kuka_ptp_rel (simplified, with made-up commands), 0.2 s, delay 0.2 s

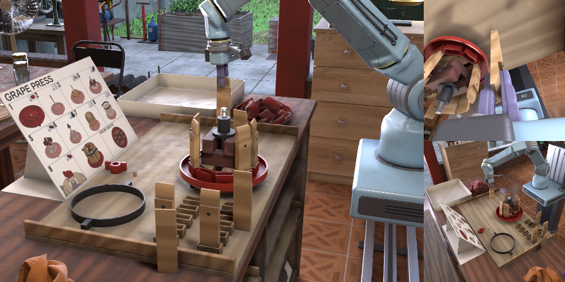R joints -27 42 -53 95 13 79 -45, 566 -55 228, -9 3 -100, -25 -97 -1, 8. Torso joints 583. Base. Camera 167 1302 621, 28 -88 -37, -95 -30 0

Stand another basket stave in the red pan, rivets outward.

PTP_REL {A1 -6.41, A2 -3.95, A3 -4.28, A4 2.28, A5 -1.91, A6 2.71, A7 8.45}
GRIP(0.0)
